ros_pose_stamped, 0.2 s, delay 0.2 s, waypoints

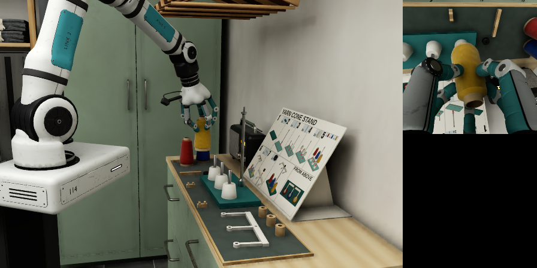R 277 508 223, 16 30 -94, 35 87 34, 41, tips 0 -28 146, 26 -8 146, 17 23 146, -18 23 146, -25 -8 145. Base. Camera 691 -740 463, -31 93 -20, 95 32 1
pose: {position: {x: 0.2771, y: 0.5083, z: 0.2232}, orientation: {x: 0.192, y: 0.966, z: 0.164, w: 0.053}}
gripper: {position: 0.0411}
thumb: {thumb_x: 0.0000, thumb_y: -0.0281, thumb_z: 0.1458}
index: {index_x: 0.0265, index_y: -0.0084, index_z: 0.1461}
middle: {middle_x: 0.0172, middle_y: 0.0229, middle_z: 0.1458}
ring: {ring_x: -0.0176, ring_y: 0.0229, ring_z: 0.1459}
little: {little_x: -0.0252, little_y: -0.0083, little_z: 0.1454}
base: {forward: 0.0000, left: 0.0000, turn_left: 0.000}

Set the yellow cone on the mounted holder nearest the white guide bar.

pose: {position: {x: 0.3342, y: 0.4326, z: 0.2332}, orientation: {x: 0.221, y: 0.962, z: 0.152, w: 0.057}}
gripper: {position: 0.0267}
thumb: {thumb_x: 0.0000, thumb_y: -0.0051, thumb_z: 0.1340}
index: {index_x: -0.0055, index_y: 0.0007, index_z: 0.1261}
middle: {middle_x: -0.0028, middle_y: -0.0021, middle_z: 0.1268}
ring: {ring_x: 0.0044, ring_y: -0.0021, ring_z: 0.1269}
little: {little_x: 0.0028, little_y: 0.0017, little_z: 0.1284}
base: {forward: 0.0003, left: -0.0004, turn_left: 0.000}
